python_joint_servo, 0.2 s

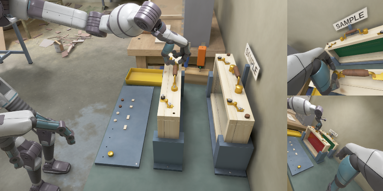R joints 74 99 -54 111 118 -34 -29, 620 -515 347, 25 15 -96, 84 46 29, 119, tips 21 -14 152, 30 130 154, 6 130 155. L joints 91 13 -53 72 22 -98 67, 931 41 273, -1 -2 -100, -87 -49 2, 3, tips 24 -41 133, 26 -75 136, 8 -54 93. Torso joints 472. Base. Camera 952 -829 783, -16 77 -62, 99 15 -6
right.servo_j([1.284, 1.726, -0.941, 1.932, 2.054, -0.589, -0.505])
right.gripper.move(0.119)
right.move_thumb(0.021, -0.014, 0.152)
right.move_index(0.030, 0.130, 0.154)
right.move_middle(0.006, 0.130, 0.155)
left.servo_j([1.592, 0.220, -0.921, 1.261, 0.385, -1.710, 1.169])
left.gripper.move(0.003)
left.move_thumb(0.024, -0.041, 0.133)
left.move_index(0.026, -0.075, 0.136)
left.move_middle(0.008, -0.054, 0.093)
torso.move(0.472)
base.move(0.000, 0.000, 0.000)

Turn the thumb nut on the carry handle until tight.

right.servo_j([1.284, 1.726, -0.939, 1.935, 2.051, -0.588, -0.501])
left.servo_j([1.612, 0.140, -0.924, 1.161, 0.284, -1.861, 1.395])
left.move_thumb(0.024, -0.042, 0.133)
left.move_middle(0.008, -0.055, 0.093)
